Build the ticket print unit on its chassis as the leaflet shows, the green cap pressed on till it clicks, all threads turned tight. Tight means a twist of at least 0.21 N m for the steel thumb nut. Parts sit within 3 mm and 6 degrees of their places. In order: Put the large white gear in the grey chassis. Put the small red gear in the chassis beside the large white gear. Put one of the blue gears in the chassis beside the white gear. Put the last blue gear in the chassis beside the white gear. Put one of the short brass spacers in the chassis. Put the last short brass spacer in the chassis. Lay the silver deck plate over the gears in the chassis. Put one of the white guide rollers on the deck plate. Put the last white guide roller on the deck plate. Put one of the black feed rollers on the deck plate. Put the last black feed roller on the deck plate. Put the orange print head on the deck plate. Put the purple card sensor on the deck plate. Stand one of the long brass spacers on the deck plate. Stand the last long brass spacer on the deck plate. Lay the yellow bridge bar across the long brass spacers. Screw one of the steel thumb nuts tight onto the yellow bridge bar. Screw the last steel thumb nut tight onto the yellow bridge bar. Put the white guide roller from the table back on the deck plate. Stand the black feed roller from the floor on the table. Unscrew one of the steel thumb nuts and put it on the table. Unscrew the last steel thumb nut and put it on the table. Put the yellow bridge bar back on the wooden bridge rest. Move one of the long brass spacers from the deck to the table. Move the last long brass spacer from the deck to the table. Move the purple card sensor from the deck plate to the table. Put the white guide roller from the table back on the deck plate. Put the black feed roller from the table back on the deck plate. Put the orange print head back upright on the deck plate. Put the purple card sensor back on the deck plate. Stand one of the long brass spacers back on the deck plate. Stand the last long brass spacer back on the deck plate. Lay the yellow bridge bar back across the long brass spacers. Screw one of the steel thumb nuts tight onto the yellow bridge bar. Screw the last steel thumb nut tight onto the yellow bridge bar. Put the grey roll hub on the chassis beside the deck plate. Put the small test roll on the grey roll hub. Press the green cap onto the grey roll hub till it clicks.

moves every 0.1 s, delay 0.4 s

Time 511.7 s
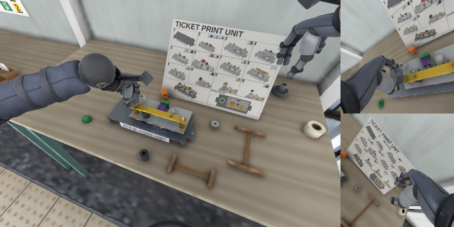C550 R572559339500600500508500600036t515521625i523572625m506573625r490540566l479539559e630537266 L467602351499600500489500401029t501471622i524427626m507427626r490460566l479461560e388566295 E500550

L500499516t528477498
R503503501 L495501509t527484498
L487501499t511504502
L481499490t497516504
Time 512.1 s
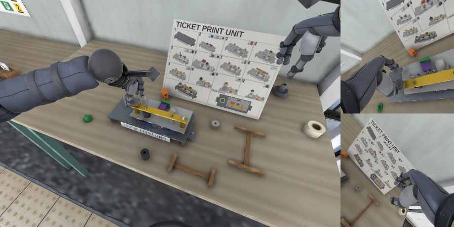C550 R572559339500600500508500600036t515521625i523572625m506573625r490540566l479539559e630537267 L470602356499600500489500401039t494481621i524427626m507427626r490460566l479461560e392565299 E500550

R492497496 L483499484t493517504
L492502482t492516503
L503503482t494520504
L512502484t498519503
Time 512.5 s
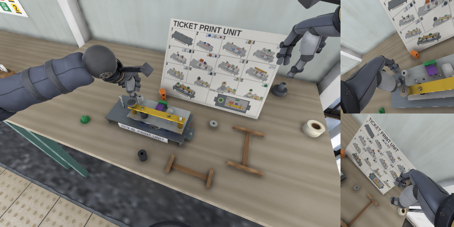C550 R571560338499600500508501600036t515521625i523572625m506573625r490540566l479539559e628537265 L465602358500600500489500401022t523464621i524427626m507427626r490460566l479461560e388565296 E500550

L512501486t502513501
R500500498 L506501487t503506500
L500501490t502497500
Lt502493500
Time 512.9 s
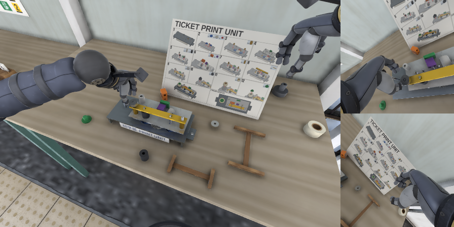C550 R571559338500600500508500600036t515521625i523572625m506573625r490540566l479539559e629536266 L464601352500600500489500401037t511479624i524427626m507427626r490460566l479461560e386565293 E500550

hold
hold
L499501499
hold
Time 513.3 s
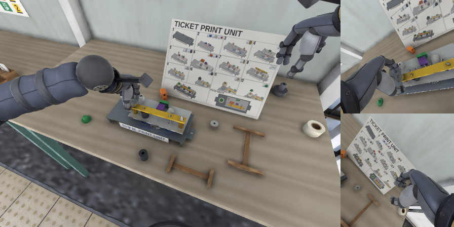C550 R571559338500600500508500600036t515521625i523572625m506573625r490540566l479539559e629537266 L467601348500600500489500401043t514485625i524427626m507427626r490460566l479461560e386565294 E500550

L500501500
L506502506e516498514
L513502513
L512501516
L507501516t500497499
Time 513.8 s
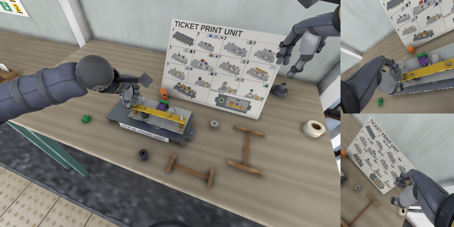C550 R571559338500600500508500600036t515521625i523572625m506573625r490540566l479539559e629537266 L467601348500600500489500401038t515480625i524427626m507427626r490460566l479461560e386565294 E500550

L498500515t499495499
L490500513t498495499
L484501509t496496499
L480501504t492496499
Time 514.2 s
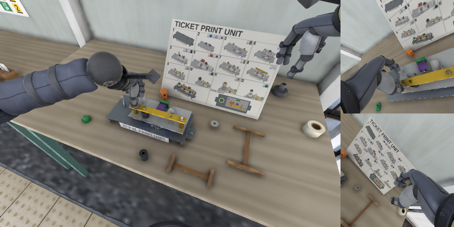C550 R571559338500600500508500600036t515521625i523572625m506573625r490540566l479539559e629537266 L471602353500600500489500401042t516484625i524427626m507427626r490460566l479461560e391565298 E500550

L479501496t489499500
L482502488t488504501
L489503482t491510501
L497503480t494513502
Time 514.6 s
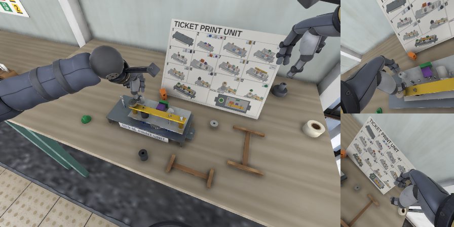C550 R571559338500600500508500600036t515521625i523572625m506573625r490540566l479539559e628537266 L470602358500600500489500401038t522480624i524427626m507427626r490460566l479461560e391565298 E500550

L507502482t499514502
L513501487t502509501
L515501495t505505501e519498516
L513501503t505501500
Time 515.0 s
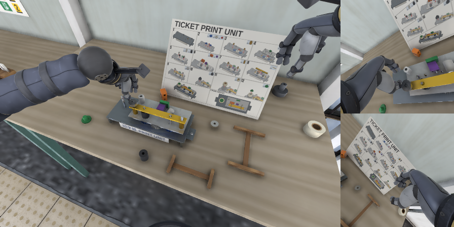C550 R571559338500600500508500600036t515521625i523572625m506573625r490540566l479539559e629536266 L464601356500600500490500401028t510470622i524427626m507427626r490460566l479461560e387565294 E500550

L509500509t505497500
L504500513t504495500
L498500514t502493500
L491501514t499492499
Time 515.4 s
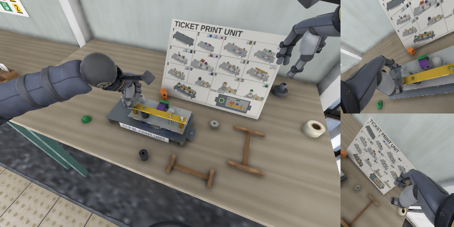C550 R571559338500600500508500600036t515521625i523572625m506573625r490540566l479539559e629537266 L468602351500600500489500401042t509484624i524427626m507427626r490460566l479461560e388565296 E500550

L485501510t497491499
L480501504t494491499
L478501496t490494499
L480502489t488501500
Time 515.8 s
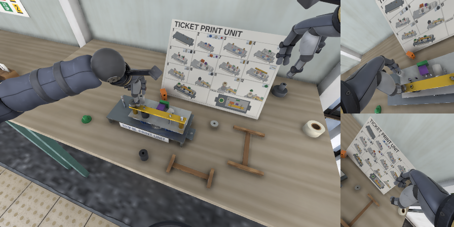C550 R571560338500600500508500600036t515521625i523572625m506573625r490540566l479539559e629537266 L472602356500600500489500401044t519486625i524427626m507427626r490460566l479461560e392565299 E500550

L488503483t488508501
L497503480t491513502
L507502482t496516503
L513502487t501514502
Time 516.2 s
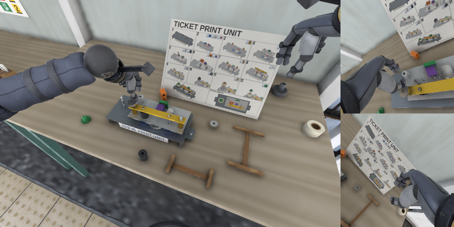C550 R571560338499600500508500600036t515521625i523572625m506573625r490540566l479539559e628537266 L466601358500600500490500401027t522469623i524427626m507427626r490460566l479461560e388565296 E500550

L516501494t505509501
L515501501t507503501
L510501509t506499501e520498516
L504501513t505496500e516497513
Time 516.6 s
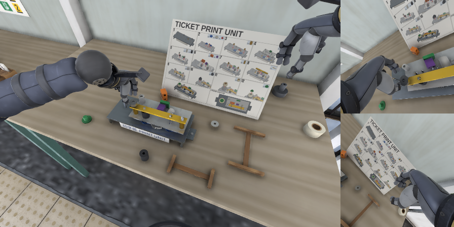C550 R571559338500600500508500600036t515521625i523572625m506573625r490540566l479539559e629537266 L465601353500600500490500401035t506477623i524427626m507427626r490460566l479461560e387565294 E500550

L497500514t503494500
L491501513t500492499
L485501510t497490499
L481501504t494491499
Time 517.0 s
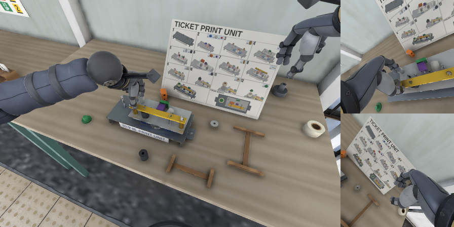C550 R571560338500600500508500600036t515521625i523572625m506573625r490540566l479539559e629537266 L471602353500600500489500401045t513487625i524427626m507427626r490460566l479461560e391565298 E500550

L478501497t491492499
L479502490t486498500
L487503483t486506501
L496503479t488513502
